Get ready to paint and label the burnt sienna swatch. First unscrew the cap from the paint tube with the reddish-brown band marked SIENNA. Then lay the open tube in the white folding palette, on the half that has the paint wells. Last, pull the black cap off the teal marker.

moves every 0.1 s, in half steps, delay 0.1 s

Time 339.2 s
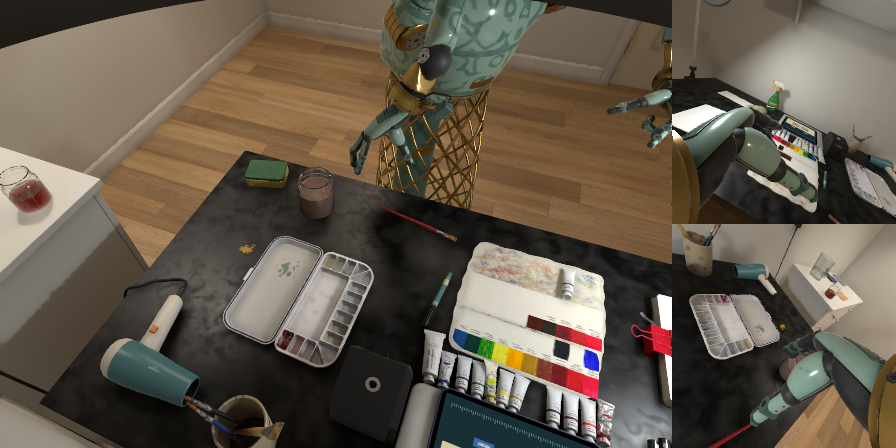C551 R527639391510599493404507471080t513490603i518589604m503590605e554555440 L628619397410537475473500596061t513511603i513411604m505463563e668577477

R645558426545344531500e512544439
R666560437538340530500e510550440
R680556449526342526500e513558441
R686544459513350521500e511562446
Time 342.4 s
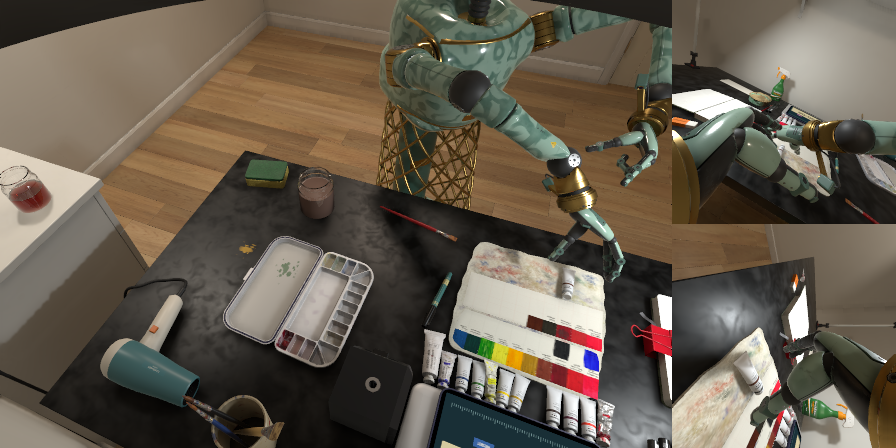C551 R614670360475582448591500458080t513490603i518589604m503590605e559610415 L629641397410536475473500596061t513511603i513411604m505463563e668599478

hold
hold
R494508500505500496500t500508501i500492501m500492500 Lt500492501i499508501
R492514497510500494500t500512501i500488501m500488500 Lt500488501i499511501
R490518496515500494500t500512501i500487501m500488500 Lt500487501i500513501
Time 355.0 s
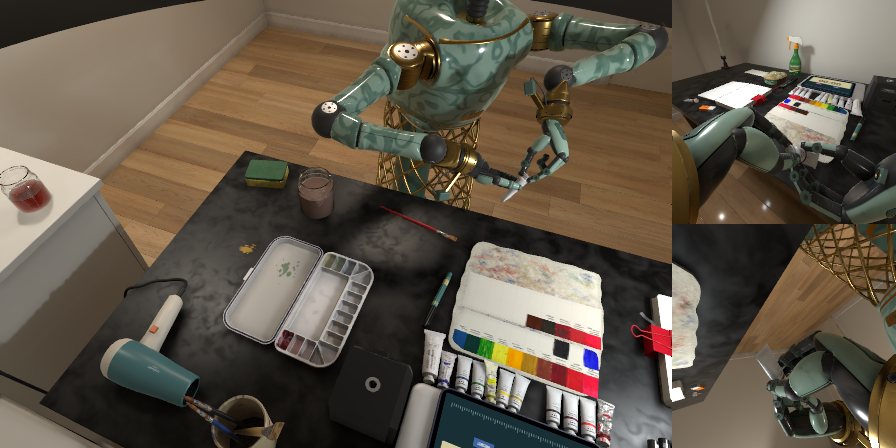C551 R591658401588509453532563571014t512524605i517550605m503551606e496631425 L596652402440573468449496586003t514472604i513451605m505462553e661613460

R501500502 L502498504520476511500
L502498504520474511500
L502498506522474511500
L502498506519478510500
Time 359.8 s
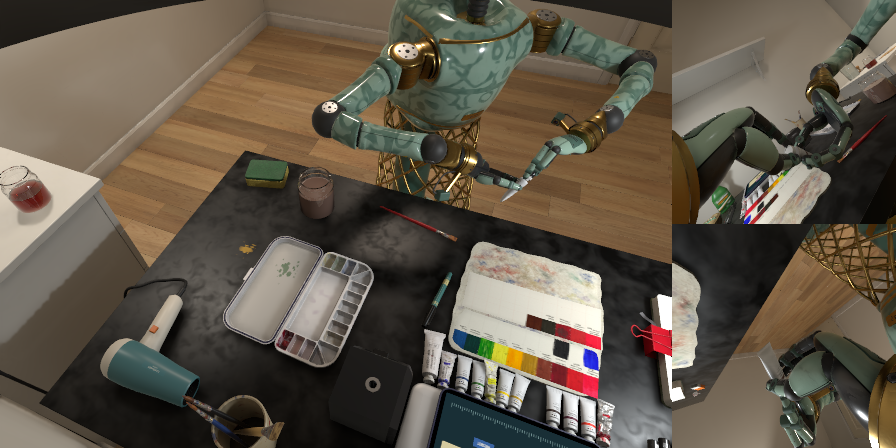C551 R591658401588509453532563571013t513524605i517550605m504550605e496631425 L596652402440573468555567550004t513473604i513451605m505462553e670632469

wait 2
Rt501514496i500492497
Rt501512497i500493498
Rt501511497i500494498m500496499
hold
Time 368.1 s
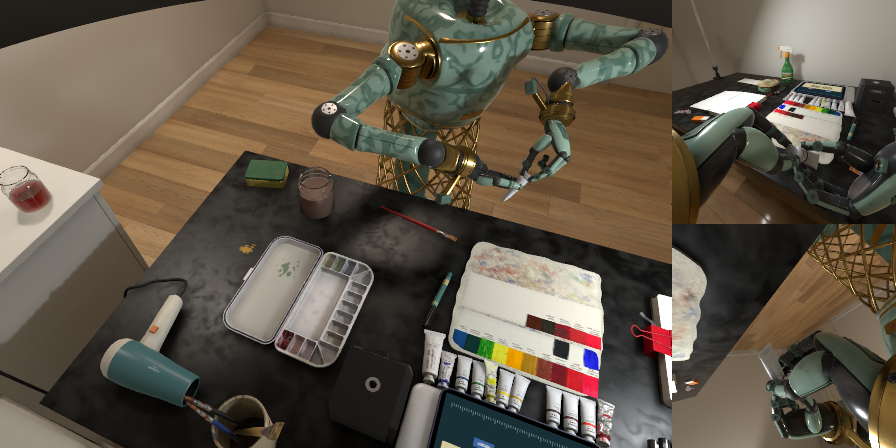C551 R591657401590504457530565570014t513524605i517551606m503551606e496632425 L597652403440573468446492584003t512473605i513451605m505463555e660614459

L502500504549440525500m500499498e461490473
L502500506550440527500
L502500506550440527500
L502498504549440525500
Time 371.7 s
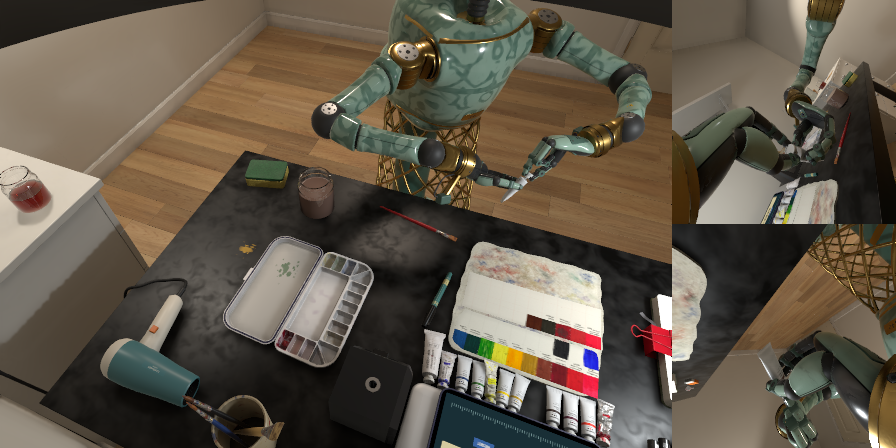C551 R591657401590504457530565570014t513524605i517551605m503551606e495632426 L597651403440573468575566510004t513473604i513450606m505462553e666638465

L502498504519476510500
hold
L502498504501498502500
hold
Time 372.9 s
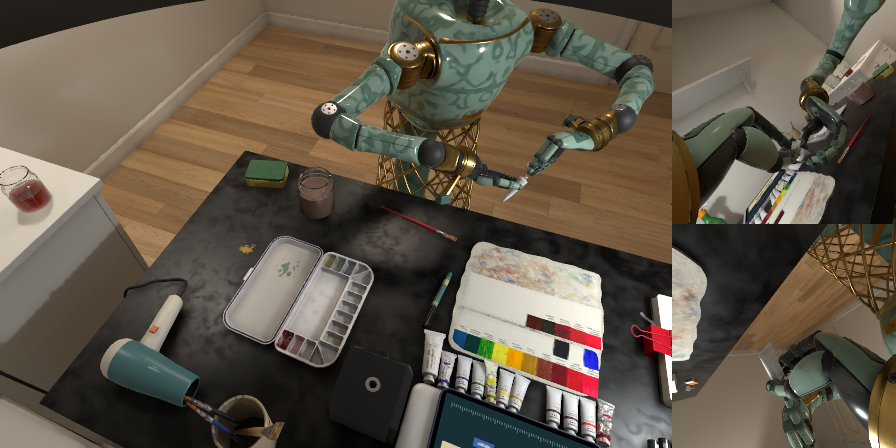C551 R591657401590504457530565570014t513524605i517551605m503551606e496632426 L598649404440573468566568532000t513467603i514457604m505462553e669635469

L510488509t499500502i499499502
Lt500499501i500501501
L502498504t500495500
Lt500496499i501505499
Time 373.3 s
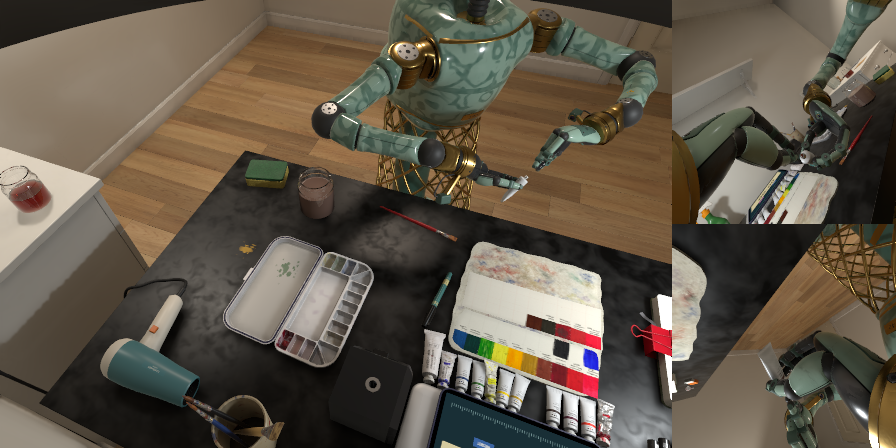C551 R591657401590504457530565570014t513524605i517551605m503551606e496632426 L600647405440573468566568532000t513468605i514456606m505464561e671634470

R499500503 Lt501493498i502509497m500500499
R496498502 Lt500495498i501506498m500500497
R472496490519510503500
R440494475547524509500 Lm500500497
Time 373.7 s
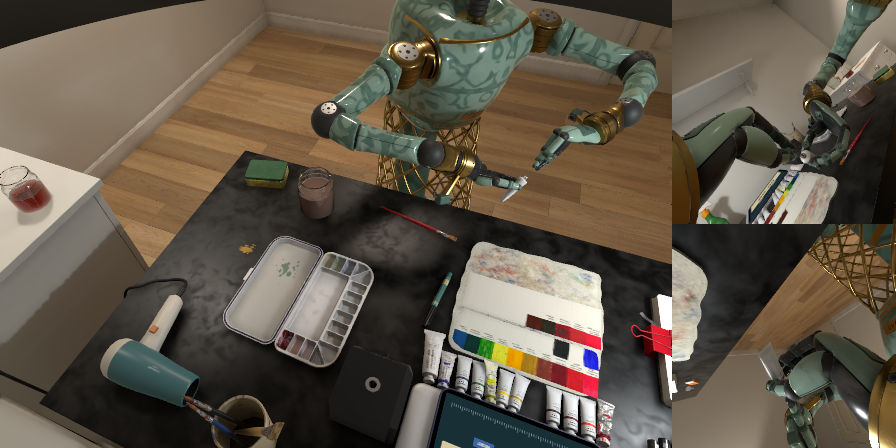C551 R590657401590504457530565570014t513524605i517551605m503551606e495632426 L600647405440573468566568532000t513466605i515458605m505463561e671634470

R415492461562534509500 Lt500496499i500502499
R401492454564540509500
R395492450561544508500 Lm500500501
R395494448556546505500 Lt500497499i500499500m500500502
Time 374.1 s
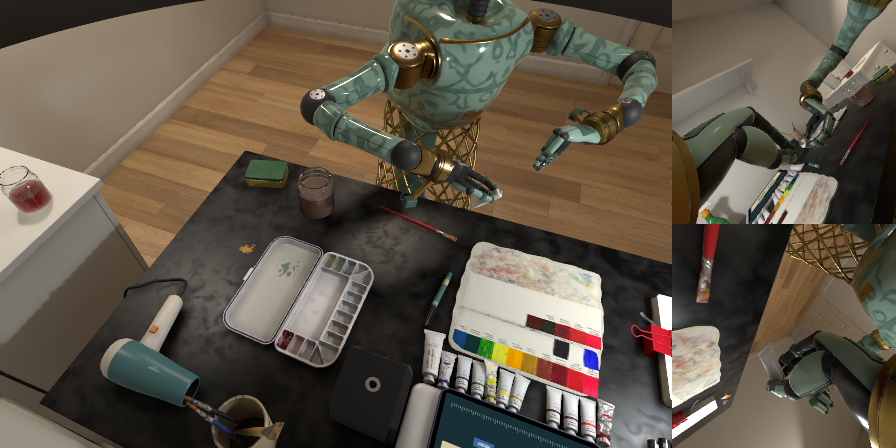C551 R573657392578529445545536582014t513524605i517551605m503551606e489628433 L600647405440573468566568532000t512468605i514459605m505463558e671634470

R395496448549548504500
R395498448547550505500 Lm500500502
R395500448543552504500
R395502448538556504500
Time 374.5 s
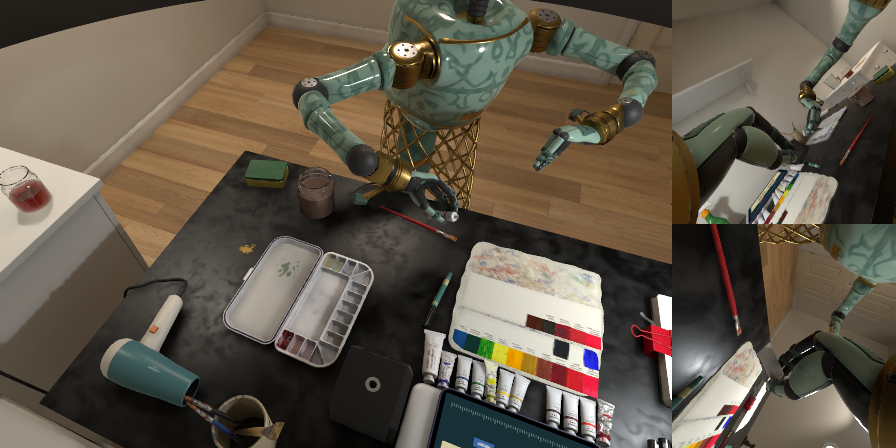C551 R549657380556555438571506570014t513524605i517551605m503551606e486626438 L600647405440573468566568532000t512468605i514459605m505464560e671634471

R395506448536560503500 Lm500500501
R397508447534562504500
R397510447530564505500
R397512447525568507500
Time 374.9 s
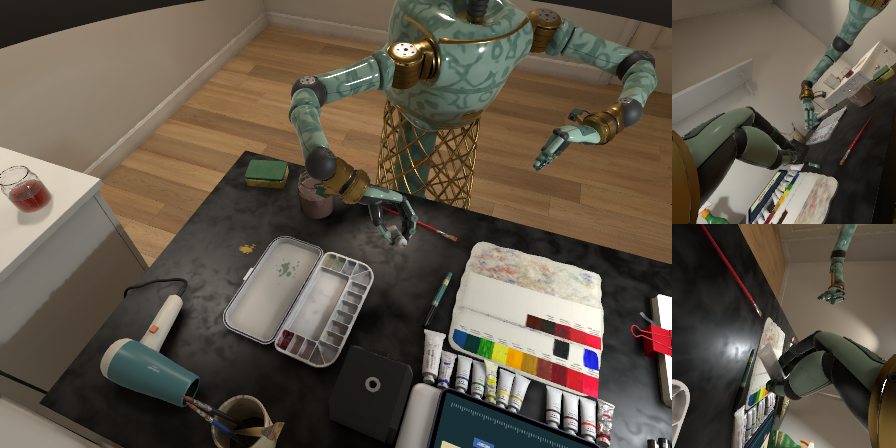C551 R525658368528573438594493533014t513524605i517551605m503551606e485626439 L600647405440573468566568532000t512468605i514459605m505464561e671634471

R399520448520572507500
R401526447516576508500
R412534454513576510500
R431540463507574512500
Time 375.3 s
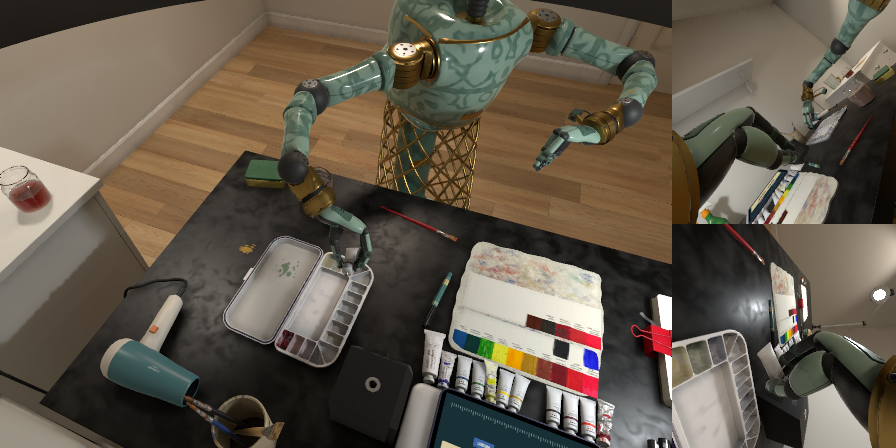C551 R501663356493584446598495481014t513524605i517551605m503551606e487626436 L600647405440573468566568532000t512468605i514459605m505464561e671634471

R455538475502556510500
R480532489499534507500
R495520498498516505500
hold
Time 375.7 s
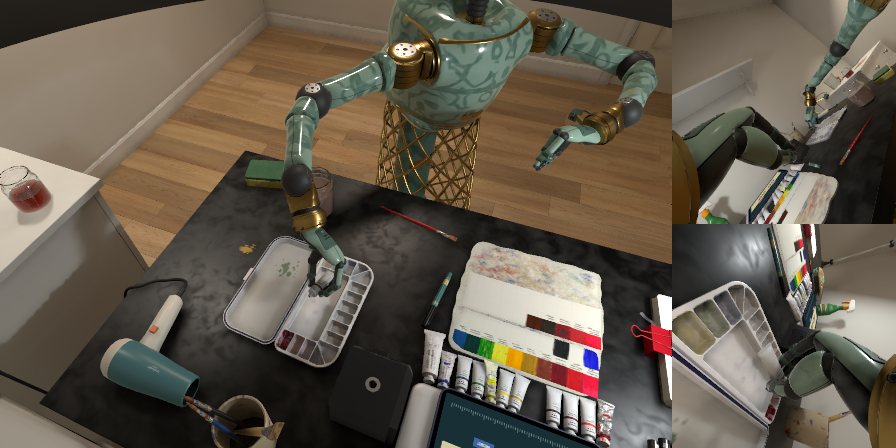C551 R490671351468585457582502443014t513524605i517551605m503551606e488627435 L600647405440573468566568532000t512468605i514459605m505464561e671634471

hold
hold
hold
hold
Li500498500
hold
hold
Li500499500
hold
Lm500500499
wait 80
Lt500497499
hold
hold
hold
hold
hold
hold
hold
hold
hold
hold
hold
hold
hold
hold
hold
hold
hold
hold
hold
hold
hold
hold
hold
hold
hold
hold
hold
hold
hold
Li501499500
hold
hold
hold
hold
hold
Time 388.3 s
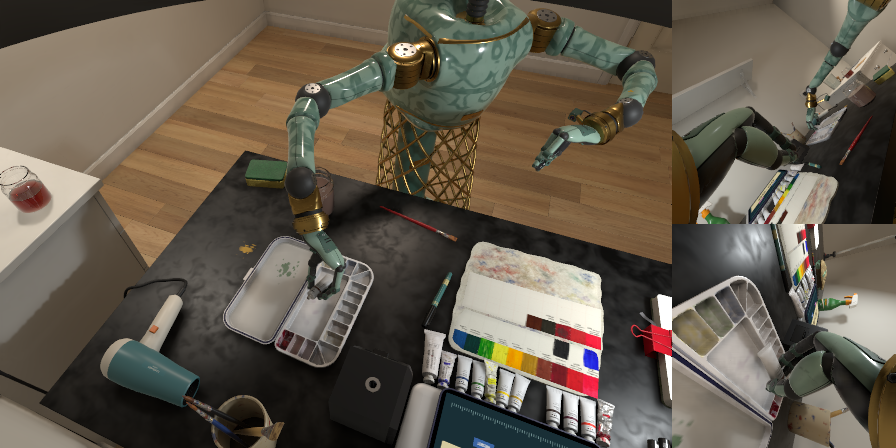C551 R490672350467584457581502441014t513524605i517551605m503551606e488627435 L600647405440573468566568532000t512468605i516459605m505464561e671634471

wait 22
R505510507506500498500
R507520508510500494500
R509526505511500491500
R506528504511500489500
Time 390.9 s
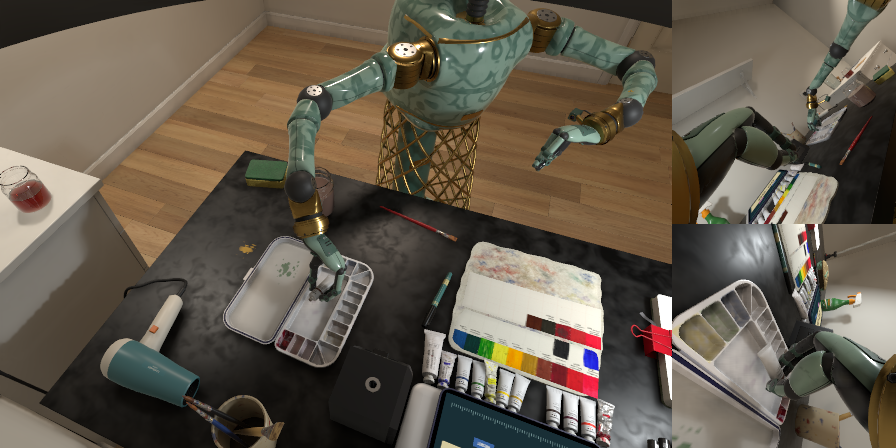C551 R491675351469587462581503441014t513524605i517551605m503551606e489627434 L600647405440573468566568532000t512468605i516459605m505464561e671634471

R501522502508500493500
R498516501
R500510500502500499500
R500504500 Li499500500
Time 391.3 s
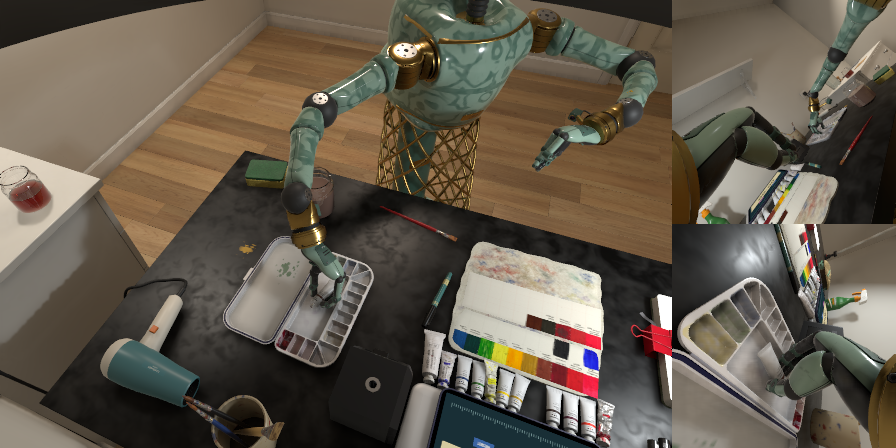C551 R491680351473590466581502442014t513524605i517551605m503551606e491629430 L600647405440573468566568532000t512468605i516459605m505464561e671634471

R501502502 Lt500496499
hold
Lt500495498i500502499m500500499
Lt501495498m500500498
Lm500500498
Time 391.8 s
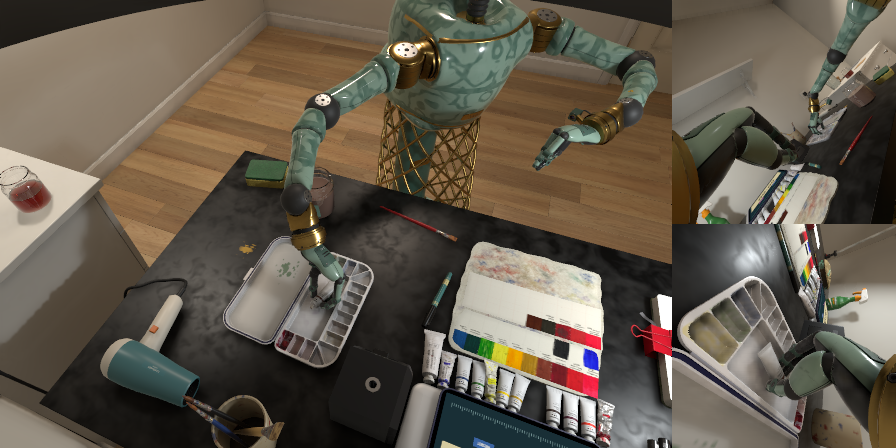C551 R491681350474590466581502442014t513524605i517551605m503551606e492629429 L600647405440573468566568532000t512467604i515459605m505464559e671634470

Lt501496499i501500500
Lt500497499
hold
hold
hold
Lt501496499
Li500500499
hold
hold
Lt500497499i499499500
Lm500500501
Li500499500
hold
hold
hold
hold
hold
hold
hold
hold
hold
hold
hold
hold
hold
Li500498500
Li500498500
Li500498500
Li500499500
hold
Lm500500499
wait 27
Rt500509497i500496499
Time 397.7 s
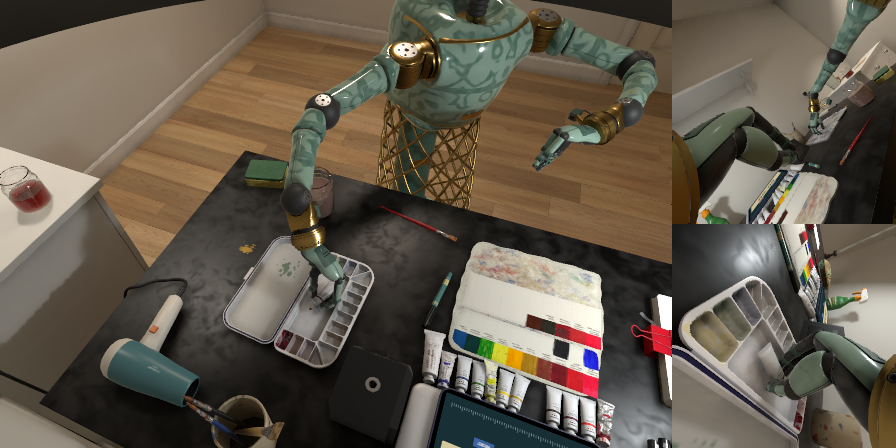C551 R491681350474590466581502442014t513524605i517551605m503551606e492629429 L600647405440573468566568532000t512468604i516459605m505464558e671634470

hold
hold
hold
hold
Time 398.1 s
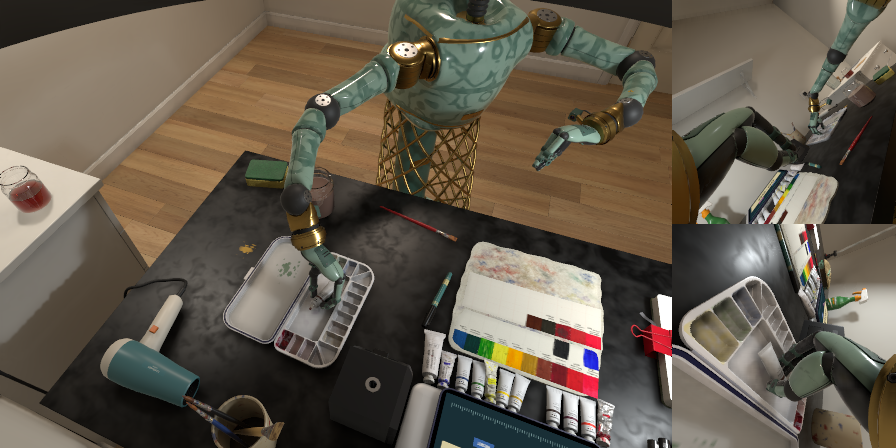C551 R491681350474590466581502442014t513524604i517551605m503551606e492629429 L600647405440573468566568532000t512468604i516459605m505464558e671634470

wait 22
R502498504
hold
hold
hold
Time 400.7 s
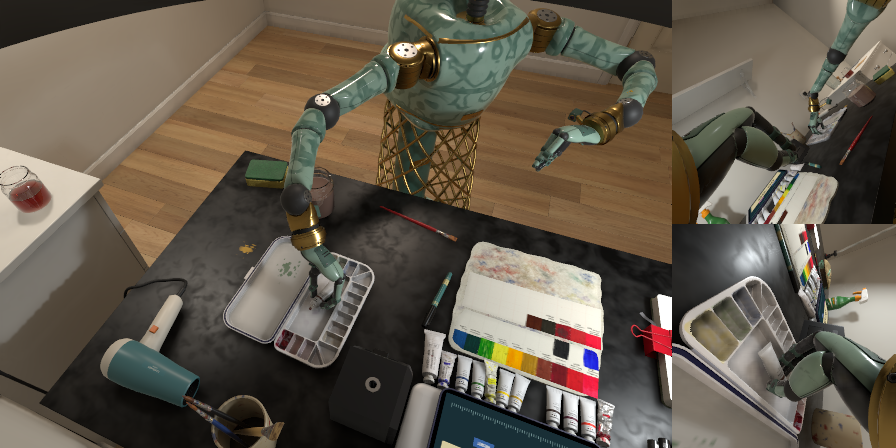C551 R490681350474590466581502442014t513524604i517551605m503551606e492629429 L600647405440573468566568532000t512468604i516459605m505464558e671634470

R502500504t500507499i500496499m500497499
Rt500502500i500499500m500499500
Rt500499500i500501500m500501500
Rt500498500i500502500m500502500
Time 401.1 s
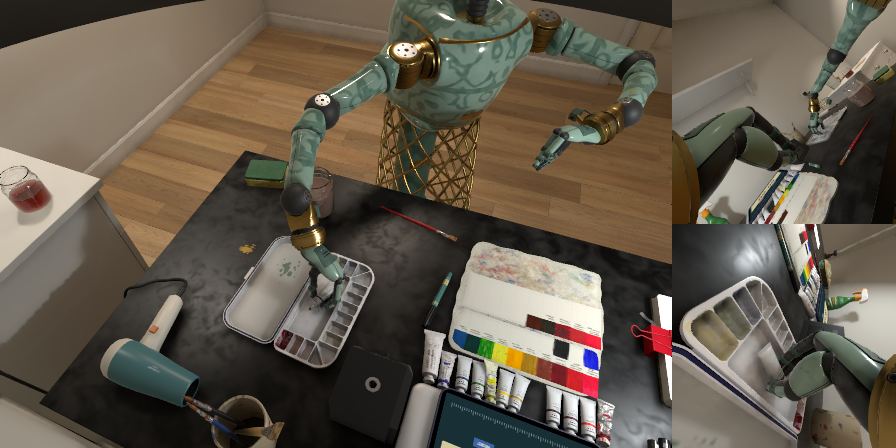C551 R490680350473590466581502441015t513523605i517551606m503551606e492629429 L600647405440573468566568532000t512468604i516459605m505464558e671634471

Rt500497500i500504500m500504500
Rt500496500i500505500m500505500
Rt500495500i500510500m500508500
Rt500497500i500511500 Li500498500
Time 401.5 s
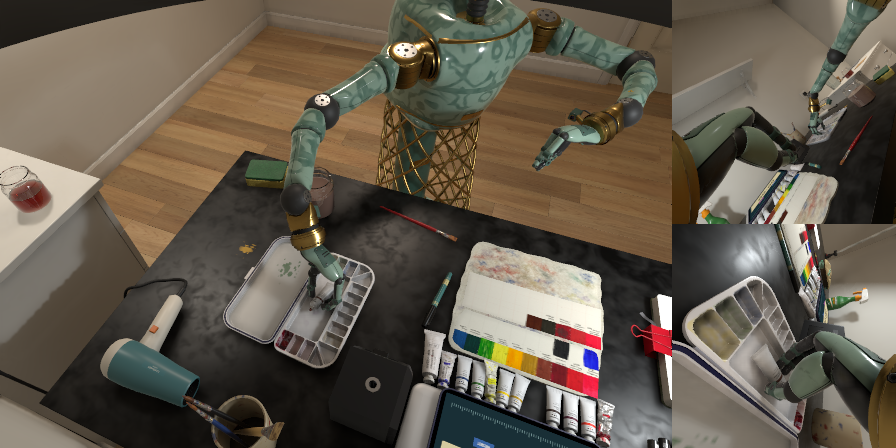C551 R490681350473590466581502442022t513519605i517553605m503555606e492629429 L600647405440573468566568532000t512468604i516459605m505464558e671634471

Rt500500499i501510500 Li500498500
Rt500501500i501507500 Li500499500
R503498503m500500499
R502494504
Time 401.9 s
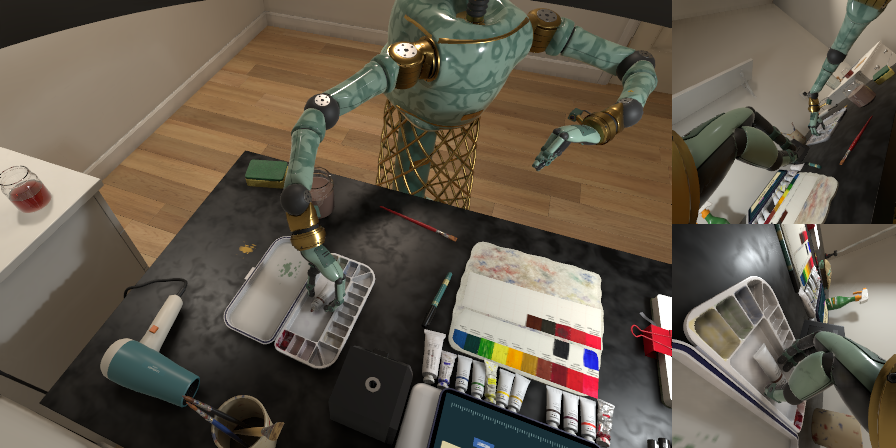C551 R490681350473590466581502442031t513518605i518564605m503560606e492629429 L600647405440573468566568532000t512468604i516459605m505464558e671634471

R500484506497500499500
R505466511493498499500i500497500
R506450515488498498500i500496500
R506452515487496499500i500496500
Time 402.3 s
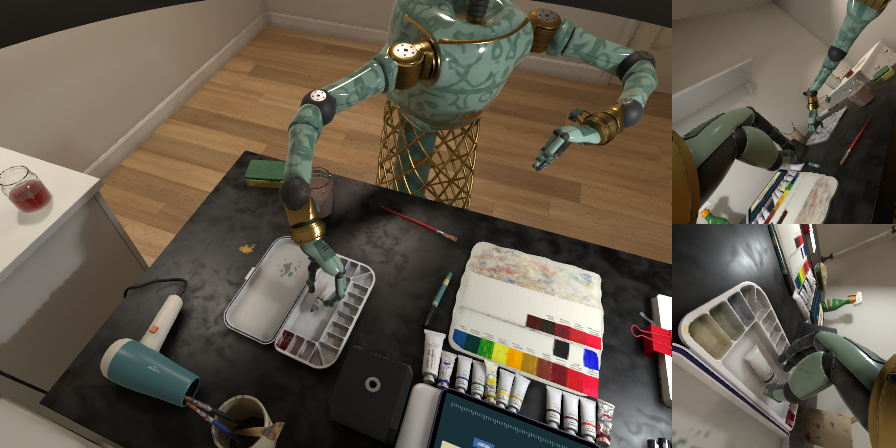C551 R491676351474589463582500442031t513518605i518564605m503560605e490628431 L600647405440573468566568532000t512468604i516459605m505464558e671634471

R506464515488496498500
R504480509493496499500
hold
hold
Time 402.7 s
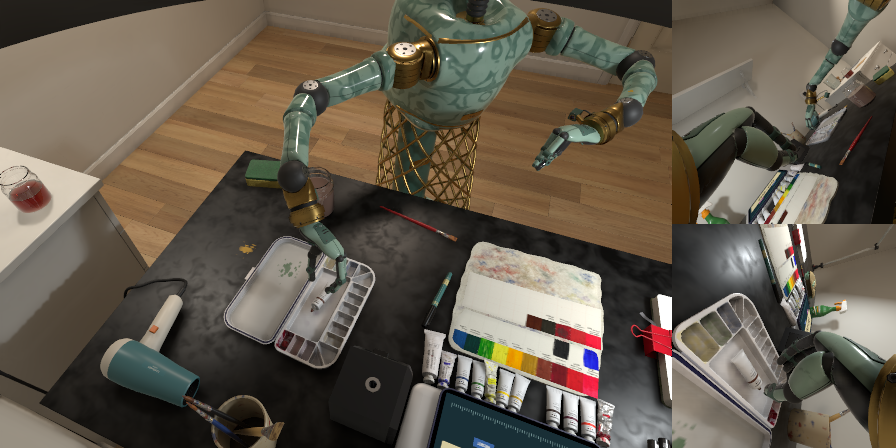C551 R491669353476587456583495445029t513518605i518561605m503560605e487627437 L600647405440573468566568532000t512468604i516459605m505464558e671634471

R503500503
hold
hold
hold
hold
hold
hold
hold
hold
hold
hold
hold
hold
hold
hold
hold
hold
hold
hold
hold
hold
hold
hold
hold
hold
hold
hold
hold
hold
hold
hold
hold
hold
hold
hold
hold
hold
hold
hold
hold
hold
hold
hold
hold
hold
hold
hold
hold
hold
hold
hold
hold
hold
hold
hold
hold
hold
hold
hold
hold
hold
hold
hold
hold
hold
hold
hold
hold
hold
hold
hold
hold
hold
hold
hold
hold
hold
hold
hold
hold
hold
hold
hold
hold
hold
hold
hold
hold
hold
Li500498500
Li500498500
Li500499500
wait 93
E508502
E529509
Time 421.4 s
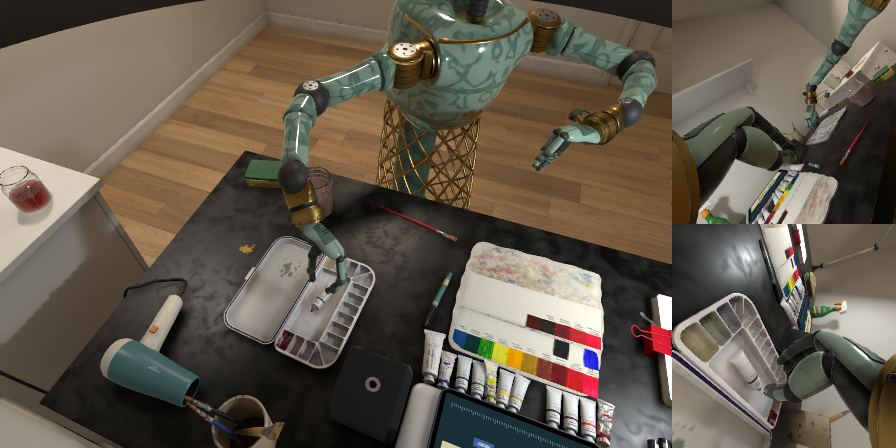C551 R491669353476587457583495445029t513518605i518561605m503560605e487627437 L600647405440573468566568532000t512468604i516459605m505464558e671634471

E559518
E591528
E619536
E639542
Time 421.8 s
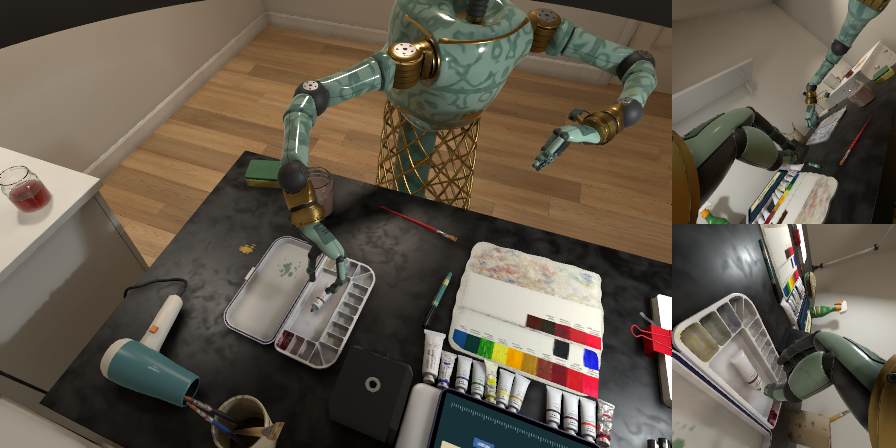C551 R491669353476587457583495445029t513518605i518561605m503560605e487627437 L600647405440573468566568532000t512468604i516459605m505464558e671634471

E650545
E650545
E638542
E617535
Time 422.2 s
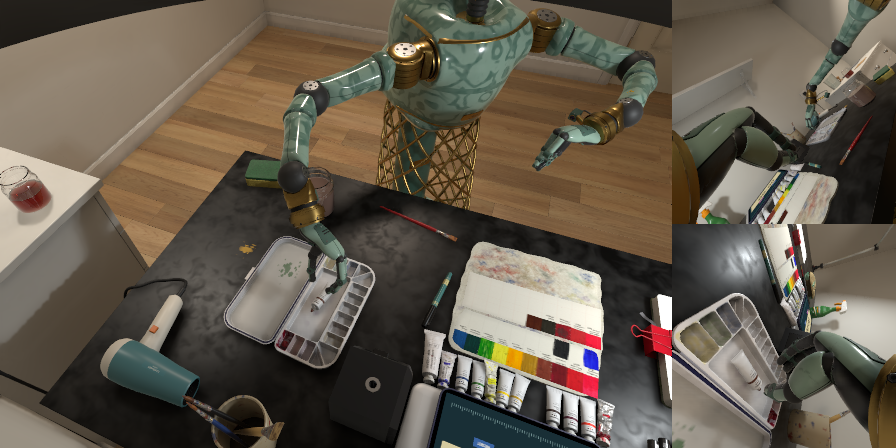C551 R492669353476587456583495445029t513518605i518561605m503560605e487627437 L600647405440573468566568532000t512468604i516459605m505464558e671634471

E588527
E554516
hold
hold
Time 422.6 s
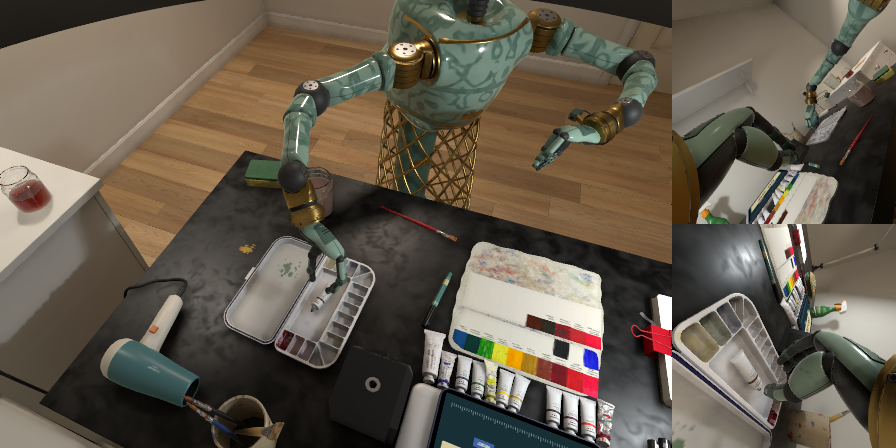C551 R491669353476587456583495445029t513518605i518561605m503560605e487627437 L600647405440573468566568532000t512468604i516459605m505464558e671634471

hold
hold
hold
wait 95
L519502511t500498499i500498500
